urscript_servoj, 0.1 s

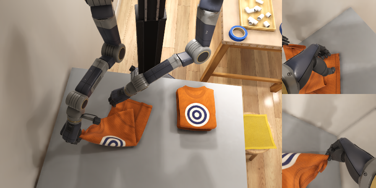R joints -2 15 31 85 -10 -60 4, 504 -388 921, 0 0 -100, 85 -53 0, 0, tips 14 73 108, 20 46 121, 5 36 119, -13 47 122, -28 49 110. L joints -21 21 -52 62 36 -42 -30, 281 -200 818, 0 0 -100, -6 100 0, 46, tips 15 -17 124, 21 -77 126, 4 -78 125, -12 -78 122, -27 -79 109. Torso joints 744. Base. Camera 709 -101 1890, -39 2 -92, 7 100 -1
servoj([-0.0423, 0.2539, 0.5331, 1.4839, -0.1738, -1.0530, 0.0740]) # right
rq_move(255) # right
set_thumb([0.014, 0.073, 0.108]) # right
set_index([0.020, 0.046, 0.121]) # right
set_middle([0.005, 0.036, 0.119]) # right
set_ring([-0.013, 0.047, 0.122]) # right
set_little([-0.028, 0.049, 0.110]) # right
servoj([-0.3625, 0.3722, -0.9127, 1.0759, 0.6226, -0.7266, -0.5236]) # left
rq_move(133) # left
set_thumb([0.015, -0.017, 0.124]) # left
set_index([0.021, -0.077, 0.126]) # left
set_middle([0.004, -0.078, 0.125]) # left
set_ring([-0.012, -0.078, 0.122]) # left
set_little([-0.027, -0.079, 0.109]) # left
set_torso([0.744])
set_base([0.000, 0.000, 0.0000])

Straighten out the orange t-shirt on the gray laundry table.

set_thumb([0.020, 0.077, 0.105]) # right
set_index([0.019, 0.036, 0.115]) # right
set_middle([0.005, 0.036, 0.118]) # right
set_little([-0.027, 0.049, 0.110]) # right
servoj([-0.3690, 0.3737, -0.9158, 1.0663, 0.6225, -0.7162, -0.5302]) # left
rq_move(131) # left
set_thumb([0.015, -0.016, 0.125]) # left
set_base([0.000, 0.000, -0.0001])
